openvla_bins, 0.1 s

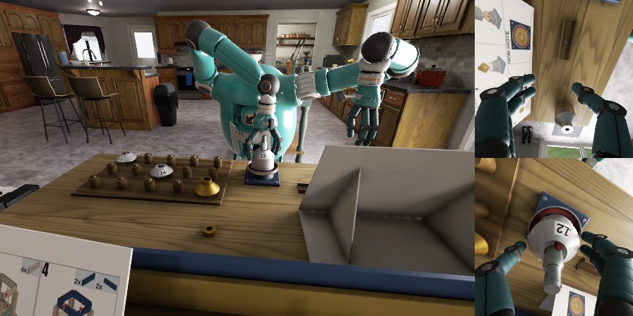R 94 -22 826, -3 91 41, 91 -15 38, 86, tips 0 -53 146, 12 50 147, -12 50 147. L 349 -63 661, -1 91 42, 1 -42 91, 57, tips 0 37 146, 12 -37 147, -12 -37 147. Base. Camera 423, 0 -91 -42

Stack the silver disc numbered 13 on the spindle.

126 123 130 128 128 128 184 128 127 128 128 129 128 128 129 128 128 128 128 128 128 128 114 128 128 128 128 128 128 128 128 128 128 128 128
